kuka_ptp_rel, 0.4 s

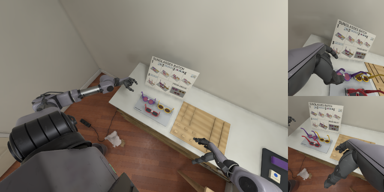R joints 9 31 117 -120 100 -159, 365 -174 1144, -43 38 -82, 90 28 -34, 96, tips 15 -12 123, 26 105 124, 5 106 125, -16 106 122, -40 102 103. L joints -26 53 109 66 -24 55, 430 390 1028, 27 -77 -57, -86 -46 21, 39, tips 15 -9 124, 24 -83 125, 5 -44 74, -11 -40 66, -27 -38 59. Torso joints 716. Base. Head 46 65. Camera 202 43 1727, 29 30 -91, 71 -70 0

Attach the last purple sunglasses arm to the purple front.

R: PTP_REL {A1 0.00, A2 -0.08, A3 0.00, A4 -0.06, A5 0.02, A6 -0.02}
L: PTP_REL {A1 -0.91, A2 1.12, A3 0.80, A4 -0.81, A5 0.88, A6 1.73}
L: GRIP(39.1)
